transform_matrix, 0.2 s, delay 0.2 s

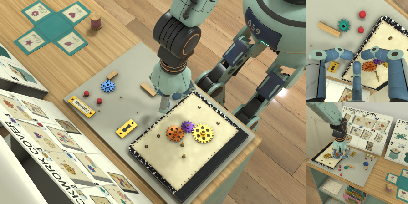R 475 68 860, 1 0 -100, -11 99 0, 18, tips 0 -17 132, 15 8 133, -15 8 133. Camera 839 442 1713, -33 -39 -86, -80 60 3
matrix: -0.994 -0.111 0.005 0.475 -0.111 0.994 0.000 0.068 -0.005 0.000 -1.000 0.860; gripper: 0.018; thumb: 0.000 -0.017 0.132; index: 0.015 0.008 0.133; middle: -0.015 0.008 0.133

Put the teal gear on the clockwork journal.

matrix: -0.932 -0.362 0.008 0.454 -0.362 0.932 -0.002 0.019 -0.007 -0.005 -1.000 0.851
